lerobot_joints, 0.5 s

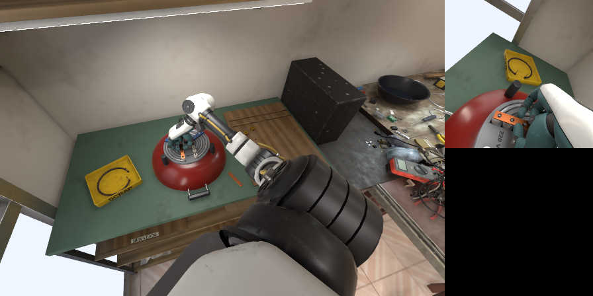R joints 18 34 91 67 -86 -40, 471 -327 129, -9 12 -99, 67 74 3, 3, tips 16 34 106, 18 58 109, 7 45 63, -10 43 56, -22 42 51. Torso joints 455. Base. Head -51 51. Camera 39 -65 732, 40 -49 -78, -78 -63 0
{"j1.pos": 18.0, "j2.pos": 34.1, "j3.pos": 91.0, "j4.pos": 66.6, "j5.pos": -86.0, "j6.pos": -40.2, "grip.pos": 3, "thumb_x.pos": 16.3, "thumb_y.pos": 33.6, "thumb_z.pos": 106.3, "index_x.pos": 18.2, "index_y.pos": 58.1, "index_z.pos": 108.5, "middle_x.pos": 6.5, "middle_y.pos": 44.8, "middle_z.pos": 63.0, "ring_x.pos": -10.3, "ring_y.pos": 43.0, "ring_z.pos": 56.0, "little_x.pos": -22.0, "little_y.pos": 42.0, "little_z.pos": 51.1, "t1.pos": 455.0, "forward.pos": 0.0, "left.pos": 0.0, "turn_left.pos": 0.0, "pan.pos": -51.0, "tilt.pos": 50.9}

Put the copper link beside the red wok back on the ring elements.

{"j1.pos": 17.9, "j2.pos": 33.9, "j3.pos": 90.0, "j4.pos": 66.8, "j5.pos": -85.7, "j6.pos": -41.2, "grip.pos": 0, "thumb_x.pos": 16.8, "thumb_y.pos": 38.2, "thumb_z.pos": 103.6, "index_x.pos": 19.3, "index_y.pos": 51.1, "index_z.pos": 104.9, "middle_x.pos": 6.5, "middle_y.pos": 44.8, "middle_z.pos": 62.9, "ring_x.pos": -10.6, "ring_y.pos": 42.4, "ring_z.pos": 56.0, "little_x.pos": -21.6, "little_y.pos": 42.0, "little_z.pos": 50.9, "t1.pos": 455.0, "forward.pos": 0.1, "left.pos": -0.2, "turn_left.pos": 0.0, "pan.pos": -51.0, "tilt.pos": 50.9}
